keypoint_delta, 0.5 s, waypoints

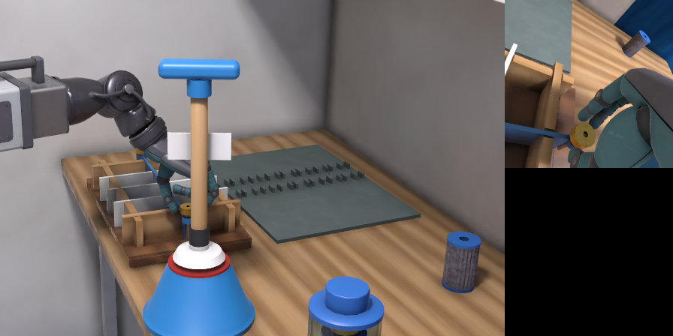R -95 590 1310, 1 100 2, 100 -1 -2, 31, tips 14 24 122, 24 70 123, 7 70 123, -8 31 78, -18 32 70. Base. Camera 683, 1 37 93, 100 -2 0

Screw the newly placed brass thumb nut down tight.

R503502501519500468469500528t500506500i500491499m500495500r500500500l500500501
